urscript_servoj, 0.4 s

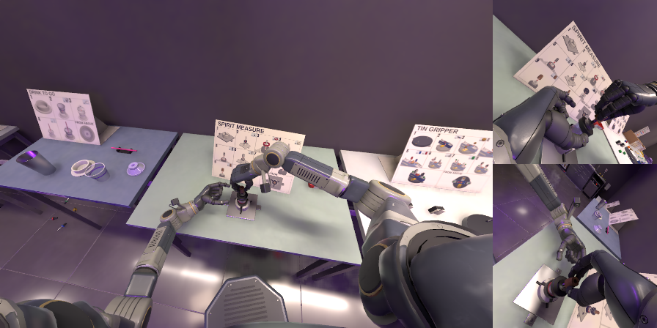R joints 42 58 -88 92 74 -59 -30, 465 -47 152, 4 -1 -100, 26 96 0, 12, tips 15 32 124, 23 60 125, 6 58 125, -10 42 56, -22 42 51. L joints 46 15 -59 57 119 -60 -28, 476 18 110, -16 -99 0, -99 16 0, 40, tips 15 -9 125, 15 -84 125, 6 -43 74, -10 -40 66, -21 -39 59. Torso joints 723. Base. Head -9 50. Camera 110 -12 730, 64 -10 -76, -15 -99 0
servoj([0.7316, 1.0122, -1.5320, 1.6133, 1.2853, -1.0354, -0.5302]) # right
rq_move(222) # right
set_thumb([0.015, 0.032, 0.124]) # right
set_index([0.023, 0.060, 0.125]) # right
set_middle([0.006, 0.058, 0.125]) # right
set_ring([-0.010, 0.042, 0.056]) # right
set_little([-0.022, 0.042, 0.051]) # right
servoj([0.8114, 0.2650, -1.0214, 0.9987, 2.0760, -1.0520, -0.4891]) # left
rq_move(149) # left
set_thumb([0.015, -0.009, 0.125]) # left
set_index([0.015, -0.084, 0.125]) # left
set_middle([0.006, -0.043, 0.074]) # left
set_ring([-0.010, -0.040, 0.066]) # left
set_little([-0.021, -0.039, 0.059]) # left
set_torso([0.723])
set_base([0.000, 0.000, 0.0000])
set_head([-0.1511, 0.8685])

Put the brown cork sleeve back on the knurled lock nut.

servoj([0.7351, 0.9790, -1.5537, 1.5869, 1.2633, -1.0092, -0.5575]) # right
rq_move(255) # right
set_thumb([0.016, 0.049, 0.118]) # right
set_index([0.022, 0.050, 0.122]) # right
set_middle([0.006, 0.050, 0.121]) # right
set_ring([-0.010, 0.042, 0.057]) # right
set_little([-0.021, 0.042, 0.050]) # right
rq_move(150) # left
set_thumb([0.015, -0.009, 0.124]) # left
set_index([0.015, -0.085, 0.125]) # left
set_ring([-0.010, -0.041, 0.065]) # left
set_little([-0.022, -0.039, 0.059]) # left
set_head([-0.1527, 0.8676])
